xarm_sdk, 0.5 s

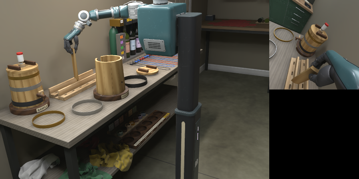R 664 -32 267, 0 2 -100, 42 91 2, 7, tips 14 34 125, 23 55 126, 6 56 125, -10 42 56, -22 42 51. Base. Camera -526 1222 676, 48 -79 -37, -86 -50 -4
arm.set_servo_cartesian([664.0, -31.9, 267.3, 178.7, -0.4, 154.9])
arm.set_gripper_position(58)
arm.move_thumb(14.3, 33.6, 124.6)
arm.move_index(23.4, 54.7, 126.0)
arm.move_middle(5.9, 55.7, 125.2)
arm.move_ring(-10.4, 42.0, 56.0)
arm.move_little(-21.8, 41.5, 51.4)
base.move(0.0, 0.0, 0.0)

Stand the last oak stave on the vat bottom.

arm.set_servo_cartesian([612.2, -52.7, 266.5, 178.9, -0.5, 192.2])
arm.set_gripper_position(0)
arm.move_thumb(16.8, 49.8, 119.6)
arm.move_index(21.4, 45.0, 122.4)
arm.move_middle(5.5, 48.8, 122.0)
arm.move_ring(-10.6, 42.3, 55.6)
arm.move_little(-21.1, 40.6, 52.1)
